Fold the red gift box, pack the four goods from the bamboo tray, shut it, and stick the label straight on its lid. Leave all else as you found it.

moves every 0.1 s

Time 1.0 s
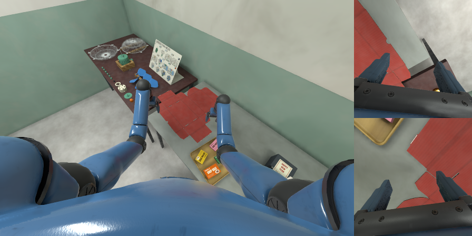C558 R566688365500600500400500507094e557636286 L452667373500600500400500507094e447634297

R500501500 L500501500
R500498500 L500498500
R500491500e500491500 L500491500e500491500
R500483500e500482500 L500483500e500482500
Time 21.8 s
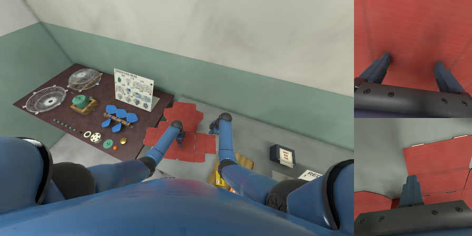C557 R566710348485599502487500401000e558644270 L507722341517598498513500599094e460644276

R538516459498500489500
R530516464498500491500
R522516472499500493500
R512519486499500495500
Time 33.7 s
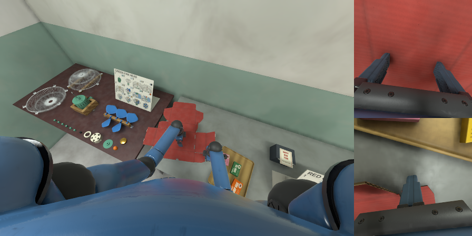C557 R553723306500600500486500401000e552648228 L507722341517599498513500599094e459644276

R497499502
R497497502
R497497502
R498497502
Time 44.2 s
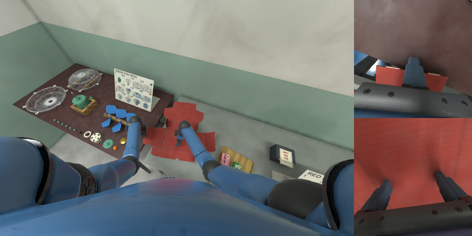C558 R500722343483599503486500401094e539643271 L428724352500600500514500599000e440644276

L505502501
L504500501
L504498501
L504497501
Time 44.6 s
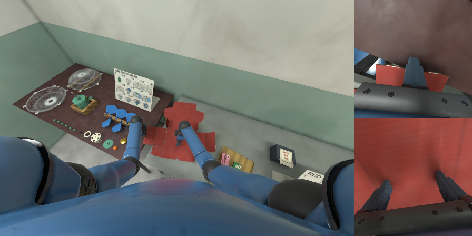C558 R500722343484599503486500401094e540643271 L429723352499600501514499599000e441645276

L504497501
L504498501
L504498501
hold
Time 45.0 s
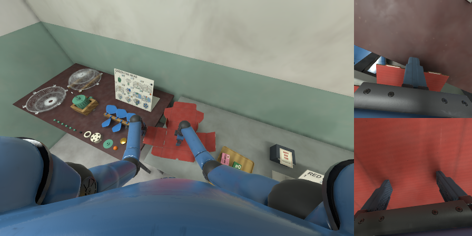C558 R500722343484599503486500401094e540643271 L429720352499600501514499599000e441645275

hold
hold
L505499502499500496500
L506496503499501493500
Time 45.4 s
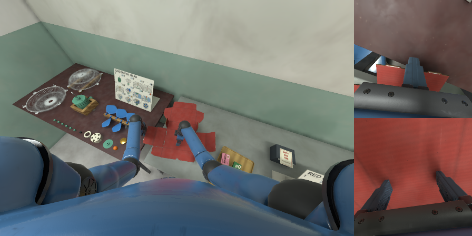C557 R500722343484599503486500401094e540643271 L429719352500600500514500599000e441645275

L507494503499501491500
L509492502498500490500
L512490501498500490500
L514489500498500491500
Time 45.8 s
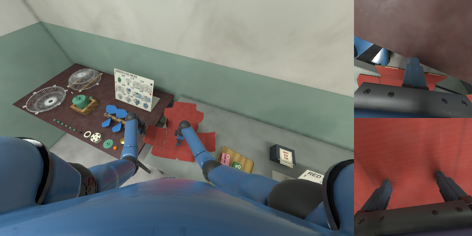C557 R500722343484599503486500401094e540643271 L431715352513599499514499599000e439644276

L516490499499500493500
L519491499499500495500
L528494497
L535498496
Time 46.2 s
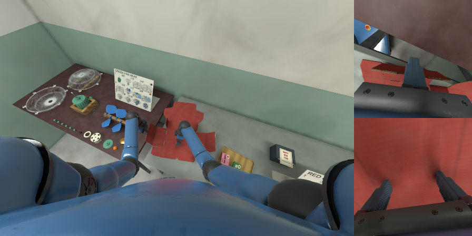C557 R500722343483599503486500401094e540643271 L438710352520598498514499599000e440645275

L536502496499500501500
L532505497500500502500
L521506499
L507504501
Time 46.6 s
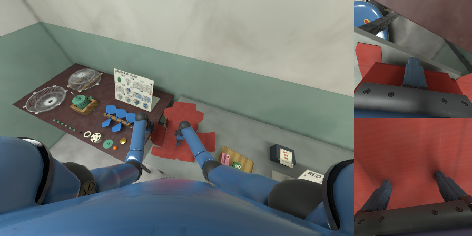C558 R500722343483599503486500401094e539643271 L451710349517598498514499599000e444646271

L486496504499500498500
L467487506499500497500
L461482508
L467484503
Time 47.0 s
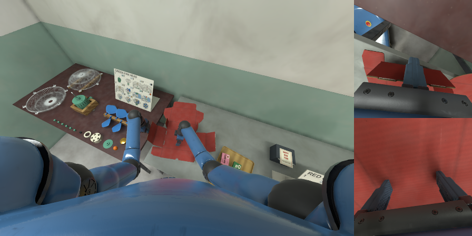C558 R500722343483599503486500401094e539643271 L443706350520598498514499599000e441645273

L481490483500500501500
L495497461500500504500
L505504450500500506500
L510510449500500507500
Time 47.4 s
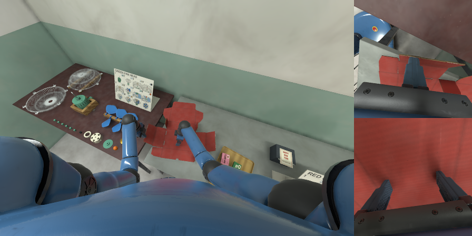C558 R500722343483599503486500401094e540643271 L437701339517599499514499599000e443648259

L513521458500500508500
L513531468500500509500
L510535482501500508500
L507533494501500506500
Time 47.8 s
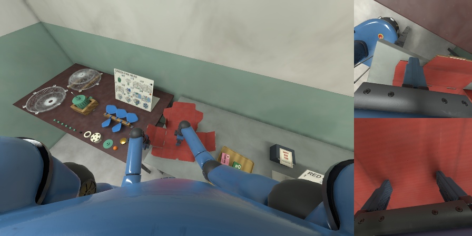C557 R500722343483599503486500401094e539643271 L442710322504600500514500599000e445649243

L504529501500500503500
L502525502
L501518502
L502511501
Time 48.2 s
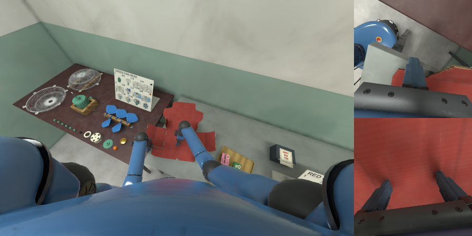C558 R500722343483599503486500401094e539643271 L443722321500600500514500599000e444649243

L505506501
L508503501
L507501501
L503499501
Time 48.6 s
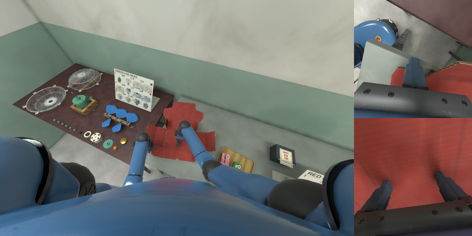C557 R500722343483599503486500401094e540643271 L445723321500600501514499599000e444649243

L500500501
L497503502
L497505502
L500505502
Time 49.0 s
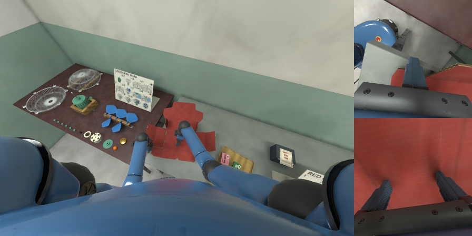C557 R499722343483599503486500401094e539643271 L444723321500600500514500599000e444649243

L503504501
L505503501
L505502501
L504500501
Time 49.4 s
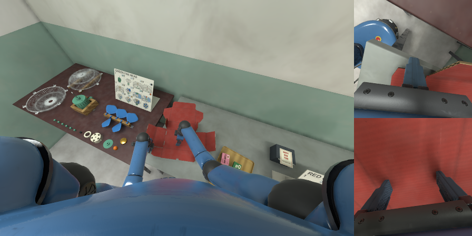C557 R500722343483599503486500401094e540643271 L445723321500600501514500599000e445649243

L504498501
L504497501
L504497501
L504497501
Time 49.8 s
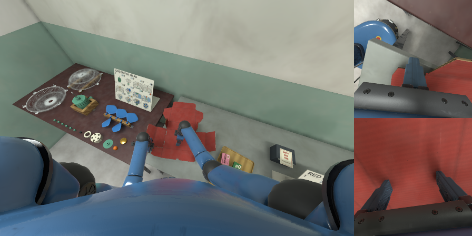C558 R500722343483599503486500401094e540643271 L446721321499600501514499599000e445649242

hold
hold
hold
L504499500499499496500
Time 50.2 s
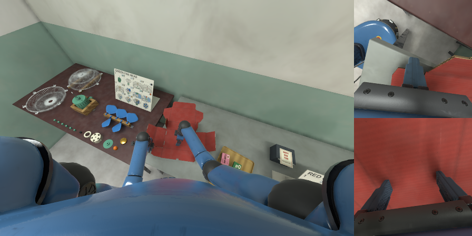C558 R500722343483599503486500401094e540643271 L446720321499600501514499599000e445649242

L505495498499499493500
L507493498498499491500
L508492498498500490500
L511490498498500491500
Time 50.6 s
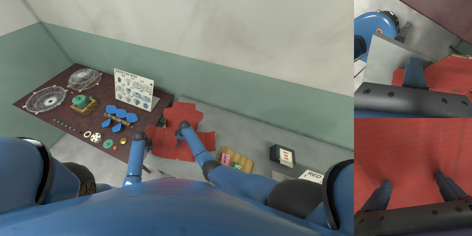C558 R500722343483599502487500401094e540643271 L447716320510599500513499599000e445649242

L513489499498500492500
L515489499498501493500
L518490499499500495500
L526494498499500497500
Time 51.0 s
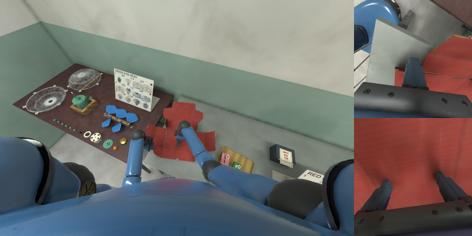C558 R500722343483599503487500401094e539643271 L453711319519598498513499599000e445649241

L534497497
L537503497500500501500
L537508497501500504500
L533514498501500506500
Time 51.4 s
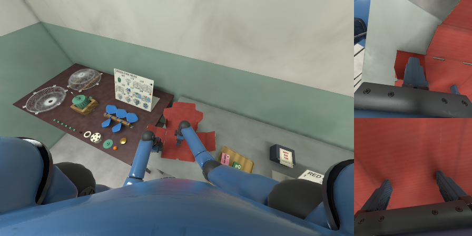C557 R500722343483599503487500401094e539643271 L467710317518598498513500599000e443648240

L528519499501500507500
L520521499501500508500
L513520500501500508500
L507515501500500506500
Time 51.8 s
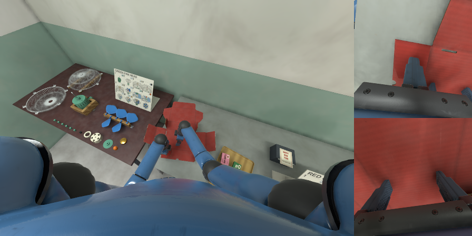C558 R500722343483599503487500401094e539643271 L478719316505600500513499599000e442649244

L503509502500500504500
L501505502500500502500
L499501502500500500500
L495491502499500494500
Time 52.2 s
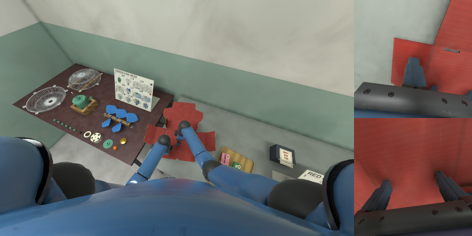C557 R500722343483599503487500401094e539643271 L479720316501600501513499599000e443649246

L488482503498500489500
L477480505498500487500
L468482506498500487500
L461488506498500490500
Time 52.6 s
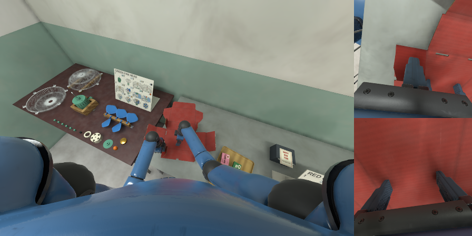C557 R500722343483599503487500401094e539643271 L470711317519598498513499599000e443649241

L461494506499500494540
L477500504500500497540
L493505502501500497540
L500507501501500497540
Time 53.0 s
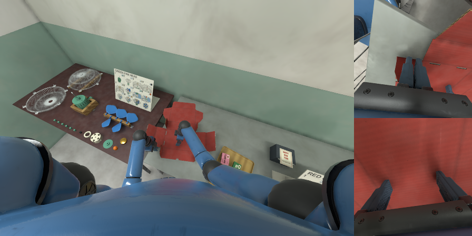C558 R500722343483599503487500401094e539643271 L459710318527596498513498599015e445648240

L501507501501500497540
L502507500502500497540
L501507500502500497540
L501507500501500497536
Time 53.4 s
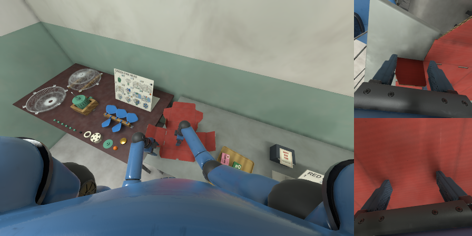C558 R500722343483599503487500401094e539643271 L460712317531595501512495599072e445648238

L501506500501500497500
L501505501501500498500
L501505501501500499500
L501504501500501499500
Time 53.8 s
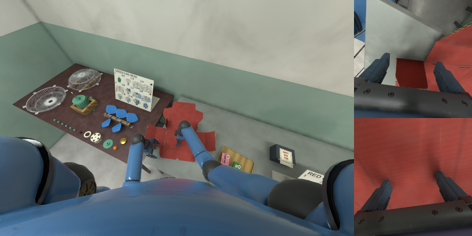C558 R500722343483599503487500401094e539643271 L460713317534594503512493599094e445648237

hold
L500502502500500500500
L499502502
L501502502
